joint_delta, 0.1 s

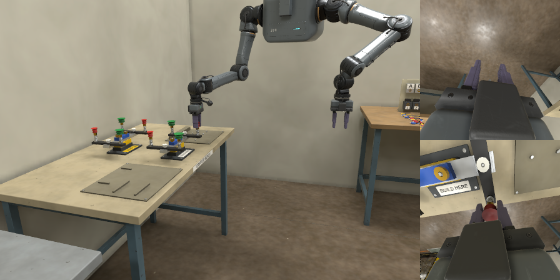R joints 11 3 13 74 -6 -86 67, 482 -351 132, 0 0 -100, -97 -26 0, 32. L joints 37 69 -80 108 -54 -27 135, 301 370 173, 0 0 -100, 30 -96 0, 41. Torso joints 740. Base. Camera 1864 683 544, -79 -54 -28, -56 83 -3

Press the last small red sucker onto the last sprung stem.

R500500500500500500500513 L500500500499501500500500 B500500500
